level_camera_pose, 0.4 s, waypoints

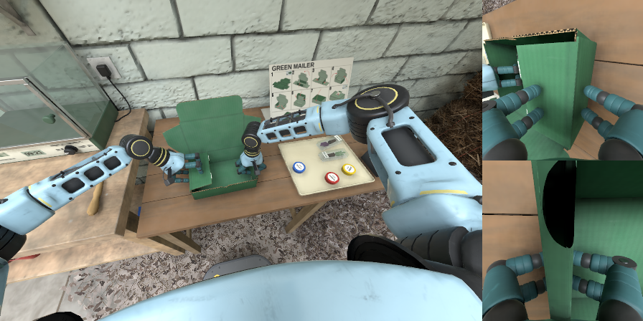R 40 595 377, -1 100 1, -97 -1 -22, 3, tips 19 -11 107, 19 8 106, -19 8 107, -19 -11 107. L -175 526 323, 53 84 12, -81 55 -20, 55, tips 18 35 118, 19 -36 118, -19 -35 117, -19 35 118. Base. Head -12 54. Camera 594, 0 81 59, 100 0 0
R510649344499600501403499478003t500500500i500500500m500500500r500500500 L456631331553584512419555480055t500500500i500500500m500500500r500500500 B500500500 E500500

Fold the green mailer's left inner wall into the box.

R510651344500600500403500478000t500509493i500488490m500488489r500513489 L457634331529596507407530477055
